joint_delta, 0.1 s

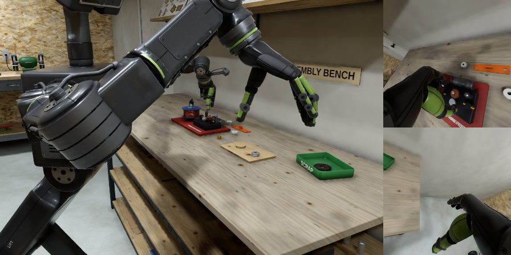R joints 100 52 -63 103 -105 98 -134, 500 -247 293, 0 0 -100, 100 0 0, 96, tips 15 -12 123, 21 106 124, 4 106 125, -13 107 122, -28 104 102. L joints 62 103 -62 103 59 -85 84, 320 647 120, 0 0 -100, -16 -99 0, 37, tips 15 -11 124, 15 -82 126, 6 -43 74, -10 -41 66, -21 -40 59. Torso joints 387. Base. Camera 428 -825 435, -13 95 -27, 99 13 -1

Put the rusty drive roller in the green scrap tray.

Rt500500500 L486503475483491531527501t500500500i500499500m500500499r500500500l501500501 B500500500
